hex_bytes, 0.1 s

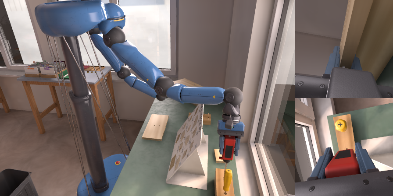R 293 610 680, -8 94 -33, -97 1 24, 46. L 249 715 1529, 85 2 52, -1 100 -1, 19. Base. Camera 1648, -3 46 89, 100 6 0

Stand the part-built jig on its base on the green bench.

7E78018588077F88029D9800800800800800800FFF800800800
